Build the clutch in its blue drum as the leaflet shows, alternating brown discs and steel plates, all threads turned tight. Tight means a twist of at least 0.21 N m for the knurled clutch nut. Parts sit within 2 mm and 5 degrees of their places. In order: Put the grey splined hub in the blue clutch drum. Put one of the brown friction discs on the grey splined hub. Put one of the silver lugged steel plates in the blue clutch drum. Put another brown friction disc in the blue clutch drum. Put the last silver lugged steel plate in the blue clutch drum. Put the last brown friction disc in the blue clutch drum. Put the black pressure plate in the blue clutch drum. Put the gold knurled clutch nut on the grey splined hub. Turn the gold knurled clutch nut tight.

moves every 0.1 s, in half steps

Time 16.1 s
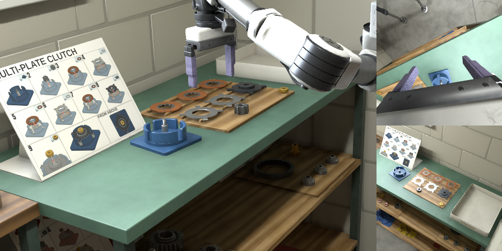C520 R511601607500600500427500432110e561575540

hold
B504497503
B513490512
B526481524
B538473536
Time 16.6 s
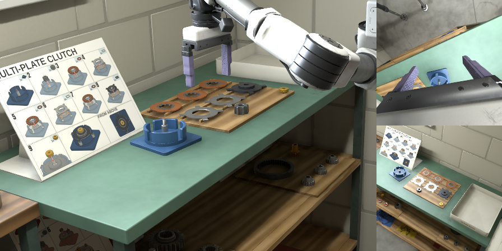C520 R509601608500600500429500429110e561575543

B546468543
B550465547
B549466546
B544469541
B535475533
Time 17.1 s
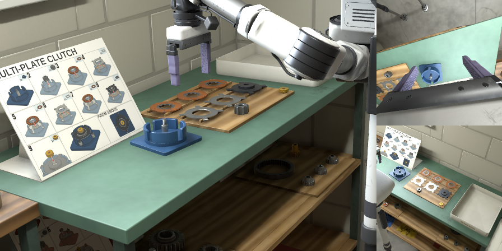C520 R498601615500600500442500419110e560575557

B524483522
hold
hold
hold
hold
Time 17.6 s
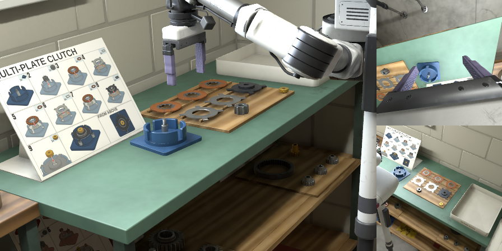C520 R496601615500600500444500417110e560575560

hold
hold
hold
R511512523500500500460e509476504
R521524550500500500460e509468506
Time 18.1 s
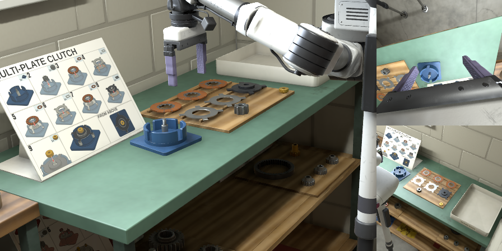C520 R497602618500600500444500417110e560573561

R532536575500502500460e496478509
R539542591
R543548600500502500500
R543548600500502500468e452510524
R543548600e444512528
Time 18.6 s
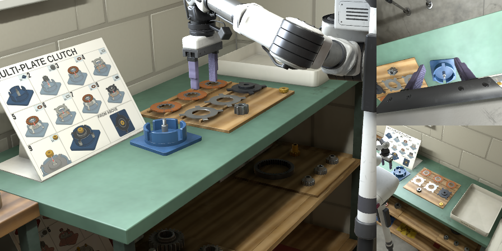C520 R507614642500600499443499418068e554571565

R543546600
R543546600502502500500
R543548598
R543548598
R543546600500502498500e432488573
